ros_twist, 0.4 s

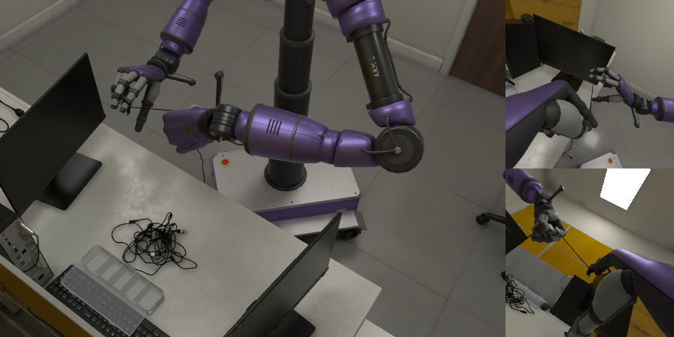R 641 158 936, 47 79 -39, 19 34 92, 168, tips 26 -18 216, 40 177 220, 10 185 219, -17 70 115, -37 68 105. L 430 275 1016, -21 -73 -65, -97 8 23, 0, tips 13 -86 213, 33 -82 217, 11 -80 109, -18 -75 98, -39 -73 89. Camera 471 1529 2286, -12 -62 -78, -98 17 2

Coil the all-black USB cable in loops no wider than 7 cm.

right_twist: {linear: {x: -0.066, y: -0.105, z: -0.090}, angular: {x: -0.18, y: -0.02, z: 0.06}}
right_gripper: {position: 0.168}
right_thumb: {thumb_x: 0.000, thumb_y: 0.000, thumb_z: 0.000}
right_index: {index_x: 0.001, index_y: -0.009, index_z: 0.004}
right_middle: {middle_x: 0.001, middle_y: -0.006, middle_z: 0.005}
right_ring: {ring_x: 0.000, ring_y: 0.000, ring_z: 0.000}
right_little: {little_x: 0.000, little_y: 0.000, little_z: 0.000}
left_twist: {linear: {x: 0.036, y: -0.013, z: -0.018}, angular: {x: 0.50, y: -0.25, z: -0.25}}
left_gripper: {position: 0.000}
left_thumb: {thumb_x: 0.000, thumb_y: 0.000, thumb_z: 0.000}
left_index: {index_x: 0.000, index_y: 0.000, index_z: 0.000}
left_middle: {middle_x: 0.000, middle_y: 0.000, middle_z: 0.000}
left_ring: {ring_x: 0.000, ring_y: 0.000, ring_z: 0.000}
left_little: {little_x: 0.000, little_y: 0.000, little_z: 0.000}
